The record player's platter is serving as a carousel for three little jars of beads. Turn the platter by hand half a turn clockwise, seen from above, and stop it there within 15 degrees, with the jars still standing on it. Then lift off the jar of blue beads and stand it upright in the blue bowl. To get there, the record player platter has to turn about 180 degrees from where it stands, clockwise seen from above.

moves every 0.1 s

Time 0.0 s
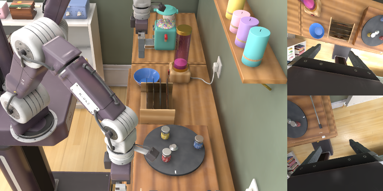C543 R486700359500600500499500400110e441598388 L498689515500600500499500400110e441594506

R499499500500500500493 L499499500
R502501504
R507503508500499500481
R516507516500499499500 L499500501
R526511524500498498479
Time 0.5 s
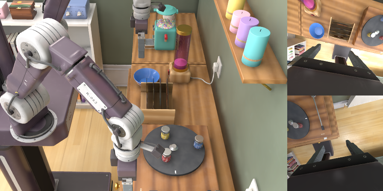C543 R491703364501600500500500400070e444599389 L498689515500600500499500400110e441594506

R533514531500497498500
R536515535500496498478
R538516536501495497500
R538516536501495497479
R538516536501495497500
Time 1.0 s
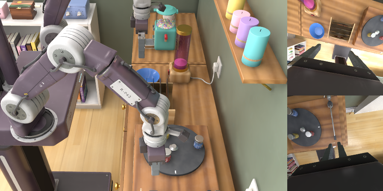C543 R511711382503600500508500400021e457606394 L498689515500600500499500400110e441594506

R538516536501494496479
R539517536501494496500
R539517537501495496500
R537521535501496497500
R534527532501496497500
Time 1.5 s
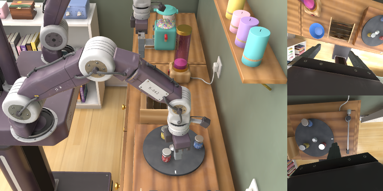C543 R532722400507600501517500401000e471619403 L498689515500600500499500400110e441594506

R528535526501496497500
R521543519501497497500
R512548511
R505548505
R501539501
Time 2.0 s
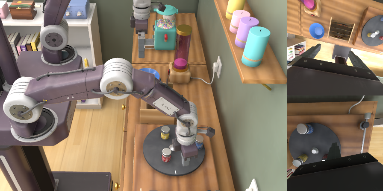C543 R540746408509600502520500402000e481639407 L498689515500600500499500400110e441594506

R500527499
R499517499
R499511499
R499507500
R498508499
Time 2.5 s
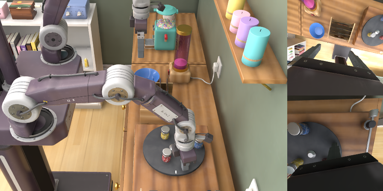C543 R540751408511599502520500402000e482645407 L498689515500600500499500400110e441594506

hold
hold
R494505499500500501500
R489503498500500502500
R483502498499500502500
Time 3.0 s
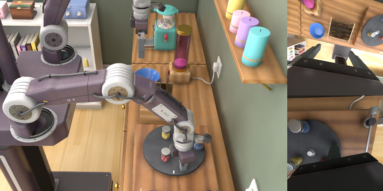C543 R538751407509600502520500402000e482644407 L498689515500600500499500400110e441595506

R478502498499500503500
R470502501
R466502504500500502500
R465502510
R466502514
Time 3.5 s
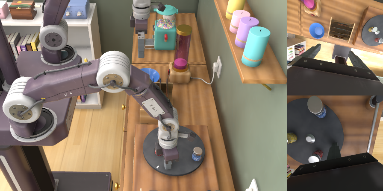C543 R522751410506600501520500402000e479634408 L498689515500600500499500400110e441594506

R468502519
R472502523
R476502527
R479502530
R484502533
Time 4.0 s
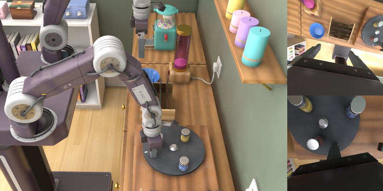C543 R510751424506600501520500402000e476628417 L498689515500600500499500400110e441594506

R489502534
R495502535
R501502535
R506502535
R511502534
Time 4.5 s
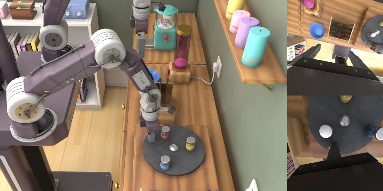C543 R510751443506600501520500402000e473630429 L498689515500600500499500400110e441594506

R517502532
R521502529
R525502524
R527502519501500498500
R526501514501499497500
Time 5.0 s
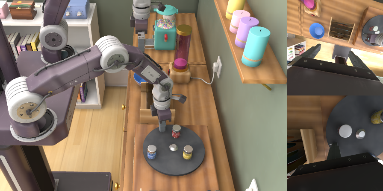C543 R522751456506600501520500402000e475640436 L498689516500600500499500400110e441594506

R523501510501499497500
R517501505501500497500
R511501503501500497500
R505501501
hold
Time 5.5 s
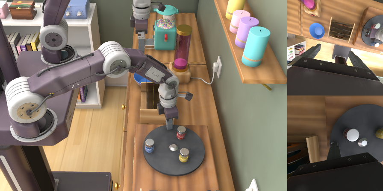C543 R529751459509600502521500402000e476645437 L498689515500600500499500400110e441594506

hold
R500498499
R500492499
R501480500
R499468499 L499499498
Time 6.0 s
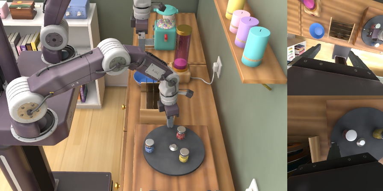C543 R529746459510599502521500402000e475642436 L498689515500600500499500400110e441594506

R497457497 L499501493
R495452492500501500500 L499503485500501500500
R490456481500502500500 L501507473500502500500
R485465468500503501500 L503511463500503500500
R480478458500503502500 L503514455500504499500
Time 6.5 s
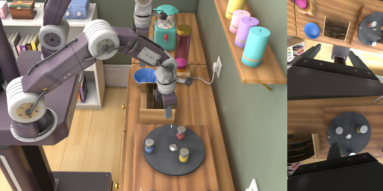C543 R524725449510599502518500402000e469623430 L499693503499600500495500400110e443595502

R477490453500503502500 L503515450500505499497
R475496451499504501500 L504515449499506499500
R475497451499504501500 L504515450499507500489
R475498451499504502500 L504515450499507500500
R475498451499504502500 L504515450499507499492
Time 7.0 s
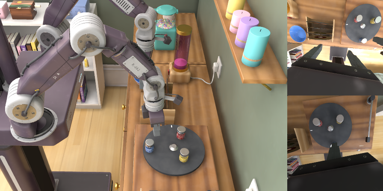C543 R512723424509600502511501401000e463610417 L502702476500600501484501401091e449599492

R475498451499505502500 L504516450499507499500
R475498451499505502500 L504516449499507499492
R476498451499504501500 L504515449498507499500
R476498452499504501500 L504516450498507500491
R475498452499504502500 L504518452499506500500
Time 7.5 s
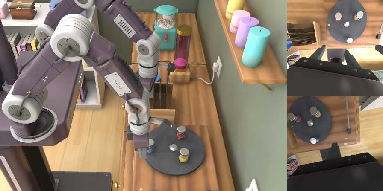C543 R499722399507600501503501400000e456604404 L504711450500600501472501404074e456608478

R475498453499503502500 L504521453499505499500
R477498455499503501500 L504526456499504499500
R479498460 L503532462499503499500
R484499471499502501500 L502537474
R490499481 L502537485498501500497
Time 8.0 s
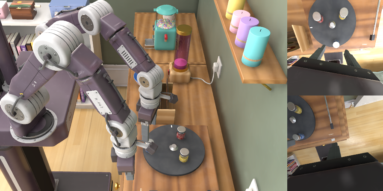C543 R489722379506600501499501400000e451602393 L506727430500600501467501406074e462623464

R495499491 L501530494498500500497
L500520499499500499500
L500509501
R499499501499500500500
L499499501
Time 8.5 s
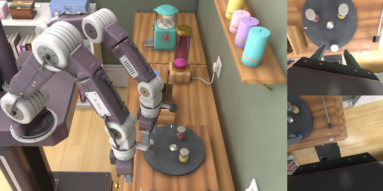C543 R488722377505600500499500400000e450602392 L506735429501600500466500406071e465629461

hold
R499499501
hold
hold
hold
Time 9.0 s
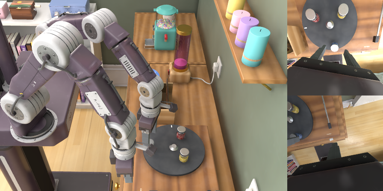C543 R488722377505600500499500400000e450602392 L506735429501600500466500406071e464629461

hold
R498498501 L498498502
hold
hold
hold
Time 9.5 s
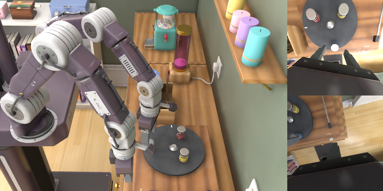C543 R488721377505600500499500400000e450602392 L506734430501600500466500406071e464629462

L499507501
L499515501
L500523501
L499528501
R499499502 L499524501
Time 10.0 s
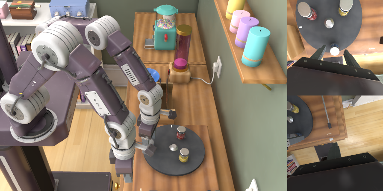C543 R488721377505600500499500400000e450602392 L506745430500600500466500406071e467635460

L499515501
L499507501
hold
hold
L500499501500500500460
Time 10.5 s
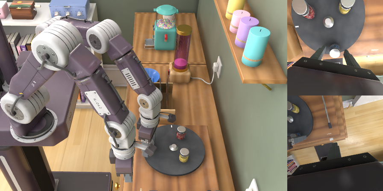C543 R488721377505600500499500400000e450602392 L506748430501600500466500406071e467638459

L500499501500500500460
L499499501499500500460
L499499501499500500490
L499499501500500500490
L499499501500500500490
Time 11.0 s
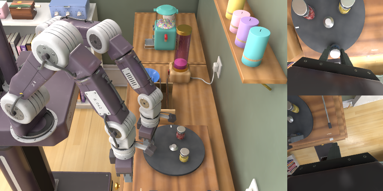C543 R488721377505600500499500400000e450602392 L506748430500600500466500406038e467638459

hold
hold
hold
hold
L499491501
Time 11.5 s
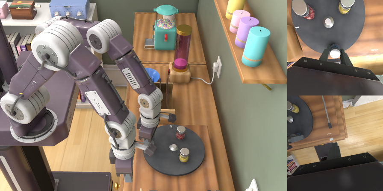C543 R488721377505600500499500400000e450602392 L506748430500600500466500406038e468638459

L499482501
L499468503
L499457507
L499453519
L498456531
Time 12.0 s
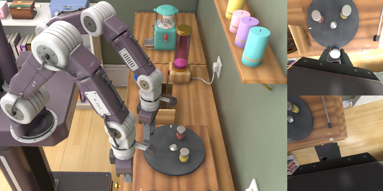C543 R488721377505600500499500400000e450602392 L506729435501600499466499406038e464625464

R499499501 L498464542
L498473549
L498481554
L498487556
L498492558
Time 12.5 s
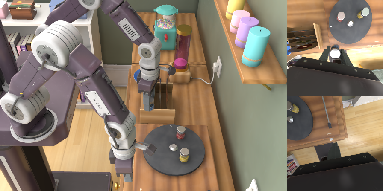C543 R488721377505600500499500400000e450602392 L506717461501600498466499406038e460610480

L498496559
L498498558
L497499558
L498499558
L498500559
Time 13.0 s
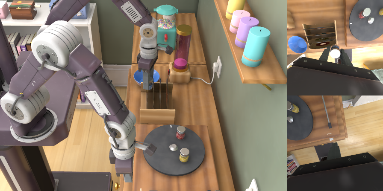C543 R488721377505600500499500400000e450602392 L505717491500600498466499406038e459605495

L498500559
L498500558
L498500558
L498502558
L498505557
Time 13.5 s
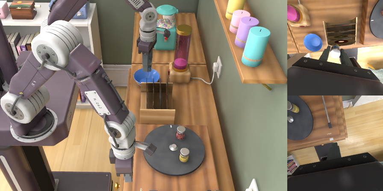C543 R488721378505600500499500400000e450602392 L505717522500600498466499406038e459606510

L498507557
L498512556
L498517555
L498525551
L498532546
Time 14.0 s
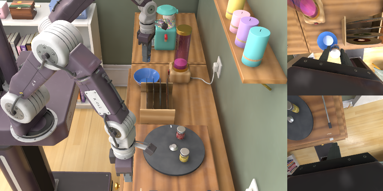C543 R488721378505600500499500400000e450602392 L504727549500600498466498406038e462614526

L499540537
L499547528
L499549517
L499546508
L499535502
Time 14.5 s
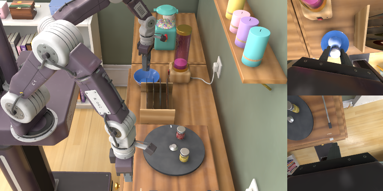C543 R488721378505600500499500400000e450602392 L504751560500600499466499406038e469633537

L499523500
L499511499501500499500
hold
hold
hold
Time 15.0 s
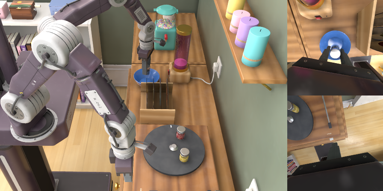C543 R488721378505600500499500400000e450602392 L504755560501600500466500406038e470637538

hold
hold
L499500499
hold
L499499499
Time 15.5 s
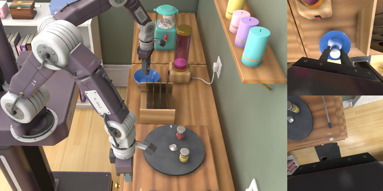C543 R488721378505600500499500400000e450602392 L504756560501600500466500406038e470637538

hold
hold
L499505499
L499513499
L499521500
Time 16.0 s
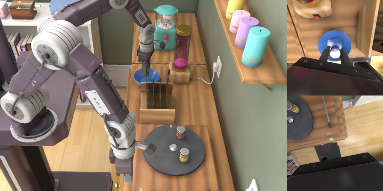C543 R488721378505600500499500400000e450602392 L504760559500600500466500406038e471640539

L499527501
L499526500
L499520500
L499513500
L499508500
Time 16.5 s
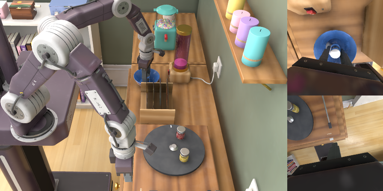C543 R488721378505600500499500400000e450602392 L504771560501600500466500406038e473650540

L499503499
hold
hold
L499501499500500500517
hold
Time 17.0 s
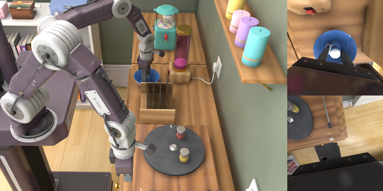C543 R488721378505600500499500400000e450602392 L504771560501600500466501406055e473650540

hold
hold
L498497500
L499492500
L499485500
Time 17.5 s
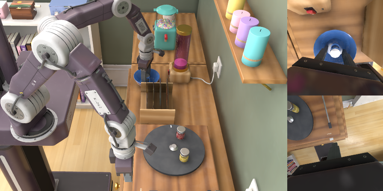C543 R488721378505600500499500400000e450602392 L504770560501600500466500406055e473650540

L499472499
L498461499499500500520
L496453497
L492450495500500501540
L488453492500500501533
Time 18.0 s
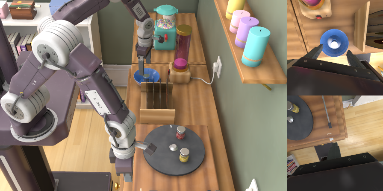C543 R488721378505600500499500400000e450602392 L502748558501600500466501406100e469632537

L486459491500500501515
L488470492
L491481494
L495491497
L498497499499500500500
